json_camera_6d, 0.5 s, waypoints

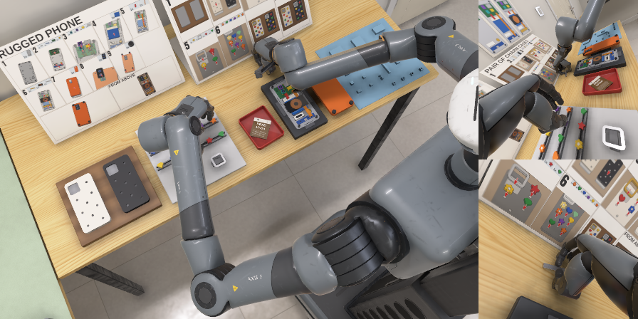R 74 -286 1354, 1 35 94, -42 -85 32, 0, tips 17 35 106, 25 54 108, 6 44 68, -13 41 61. L -94 -97 1170, 15 24 96, -37 91 -17, 21, tips 17 -28 123, 25 -66 125, 6 -65 125, -14 -66 121. Base. Camera 1147, -3 -38 -93
{"right": {"position": [0.074, -0.286, 1.354], "rotation": [-0.908, 0.395, -0.140, -0.419, -0.849, 0.321], "gripper": 0.000, "thumb": [0.017, 0.035, 0.106], "index": [0.025, 0.054, 0.108], "middle": [0.006, 0.044, 0.068], "ring": [-0.013, 0.041, 0.061]}, "left": {"position": [-0.094, -0.097, 1.170], "rotation": [0.915, 0.332, -0.227, -0.373, 0.912, -0.172], "gripper": 0.021, "thumb": [0.017, -0.028, 0.123], "index": [0.025, -0.066, 0.125], "middle": [0.006, -0.065, 0.125], "ring": [-0.014, -0.066, 0.121]}, "base": [0.000, 0.000, 0.000]}

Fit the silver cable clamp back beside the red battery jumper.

{"right": {"position": [0.073, -0.295, 1.331], "rotation": [-0.909, 0.391, -0.145, -0.417, -0.847, 0.328], "gripper": 0.000, "thumb": [0.018, 0.038, 0.105], "index": [0.025, 0.051, 0.107], "middle": [0.006, 0.044, 0.068], "ring": [-0.013, 0.042, 0.060]}, "left": {"position": [-0.094, -0.097, 1.170], "rotation": [0.915, 0.332, -0.227, -0.373, 0.912, -0.172], "gripper": 0.021, "thumb": [0.017, -0.029, 0.123], "index": [0.025, -0.066, 0.125], "middle": [0.006, -0.065, 0.125], "ring": [-0.015, -0.066, 0.121]}, "base": [0.000, 0.000, 0.000]}
